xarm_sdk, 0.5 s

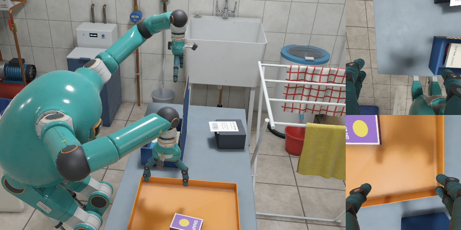R 481 -291 94, -1 1 -100, -99 11 1, 112, tips 0 -65 146, 12 64 147, -12 64 147. L 457 257 235, 0 0 -100, 0 -100 0, 126, tips 0 75 145, 12 -74 147, -12 -74 147. Base. Camera 597 -1229 902, -9 85 -51, 99 11 2
right.set_servo_cartesian([481.4, -291.0, 93.7, 179.5, 0.4, -96.5])
right.set_gripper_position(754)
right.move_thumb(0.0, -65.3, 145.9)
right.move_index(11.5, 63.7, 146.9)
right.move_middle(-11.5, 63.8, 146.9)
left.set_servo_cartesian([457.3, 257.3, 235.1, 180.0, 0.0, 0.0])
left.set_gripper_position(850)
left.move_thumb(0.0, 75.1, 145.4)
left.move_index(11.5, -74.0, 146.6)
left.move_middle(-11.5, -74.0, 146.6)
base.move(0.0, 0.0, 0.0)

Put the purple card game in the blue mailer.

right.set_servo_cartesian([547.6, -384.7, 72.3, 179.7, 0.5, -99.2])
right.move_thumb(0.0, -65.7, 146.0)
right.move_index(11.5, 63.8, 146.9)
right.move_middle(-11.5, 63.9, 147.0)
left.set_servo_cartesian([457.2, 257.4, 235.2, 180.0, 0.0, 0.0])
